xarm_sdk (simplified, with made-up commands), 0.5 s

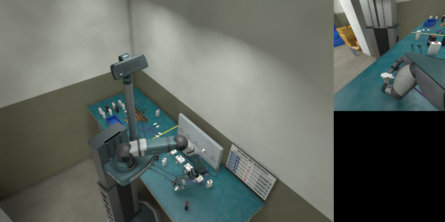R 295 234 62, 14 -69 -71, -99 -9 -10, 4, tips 18 33 106, 19 59 109, 7 45 63. Base. Camera 847 -541 1617, -49 58 -65, 76 65 1
arm.set_servo_cartesian([294.7, 233.7, 62.4, -172.1, -44.3, -90.1])
arm.set_gripper_position(35)
arm.move_thumb(17.7, 33.0, 106.5)
arm.move_index(18.6, 59.3, 109.0)
arm.move_middle(6.7, 44.7, 63.1)
base.move(0.0, 0.0, 0.0)

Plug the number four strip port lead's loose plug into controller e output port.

arm.set_servo_cartesian([295.3, 257.8, 128.7, -156.4, -29.0, -100.4])
arm.set_gripper_position(0)
arm.move_thumb(21.6, 59.0, 89.5)
arm.move_index(24.1, 34.1, 88.8)
arm.move_middle(6.6, 44.8, 63.7)
base.move(0.1, 0.0, 0.0)
